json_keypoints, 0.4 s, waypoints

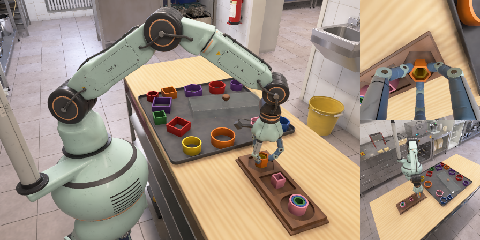R -507 -374 54, 0 0 -100, 5 -100 0, 35, tips 0 -25 146, 22 13 146, -22 13 146. Base. Camera -838 340 705, 58 -59 -56, -72 -70 -1
{"arm": {"points": [-507.1, -374.3, 173.6, -508.0, -346.7, 53.7, -505.2, -401.2, 53.5], "thumb": [0.0, -24.6, 146.2], "index": [22.1, 12.7, 146.2], "middle": [-22.3, 13.0, 145.9]}, "base": [0.0, 0.0, 0.000]}

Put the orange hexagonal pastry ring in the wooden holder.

{"arm": {"points": [-506.8, -374.2, 165.6, -508.1, -342.8, 45.6, -504.9, -405.1, 45.5], "thumb": [0.0, -29.2, 146.4], "index": [26.2, 14.6, 146.6], "middle": [-26.4, 15.4, 146.2]}}
